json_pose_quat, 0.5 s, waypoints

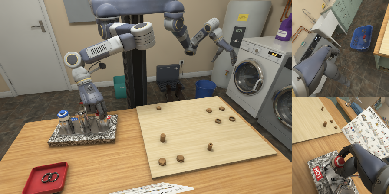R 435 -381 110, 0 1 -100, 97 23 1, 35, tips 15 20 124, 24 71 125, 6 70 124, -10 43 56, -22 42 51. L 348 424 169, 0 0 -100, -80 -60 0, 96, tips 15 12 123, 21 -106 124, 4 -106 125, -13 -107 122, -28 -104 102. Base. Camera 1005 -417 539, -76 34 -55, 42 91 -2
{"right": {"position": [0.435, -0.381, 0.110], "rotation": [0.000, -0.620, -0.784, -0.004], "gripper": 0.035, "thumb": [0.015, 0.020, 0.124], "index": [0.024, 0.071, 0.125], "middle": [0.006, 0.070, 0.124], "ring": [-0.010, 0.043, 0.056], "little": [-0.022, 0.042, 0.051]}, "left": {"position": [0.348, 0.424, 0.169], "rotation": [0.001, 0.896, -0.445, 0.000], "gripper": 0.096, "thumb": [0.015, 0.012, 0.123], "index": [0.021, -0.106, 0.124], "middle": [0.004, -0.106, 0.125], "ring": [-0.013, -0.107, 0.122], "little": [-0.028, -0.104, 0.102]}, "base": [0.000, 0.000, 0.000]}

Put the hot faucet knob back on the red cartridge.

{"right": {"position": [0.435, -0.381, 0.098], "rotation": [0.001, -0.620, -0.785, 0.001], "gripper": 0.020, "thumb": [0.019, 0.057, 0.112], "index": [0.022, 0.053, 0.120], "middle": [0.005, 0.053, 0.119], "ring": [-0.010, 0.043, 0.055]}, "left": {"position": [0.348, 0.424, 0.168], "rotation": [0.000, 0.895, -0.447, 0.001]}}
